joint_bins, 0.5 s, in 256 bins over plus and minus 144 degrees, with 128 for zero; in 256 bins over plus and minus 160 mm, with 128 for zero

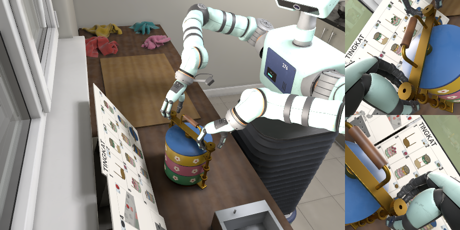R joints 112 33 -88 88 94 -66 77, 548 72 213, -1 -1 -100, 88 47 -1, 35, tips 12 16 105, 18 63 105, 3 63 105. L joints 115 91 -105 127 90 -56 67, 474 246 211, -1 1 -100, -96 28 1, 34, tips 13 -16 105, 18 -63 105, 4 -62 105. Torso joints 222. Base. Camera 777 778 796, -24 -75 -62, -96 26 5

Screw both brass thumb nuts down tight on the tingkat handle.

116 124 146 111 157 120 56 111 128 128 128 128 128 128 128 128 128 137 113 120 127 139 96 192 110 128 128 128 128 128 128 128 128 128 128 128 128 128
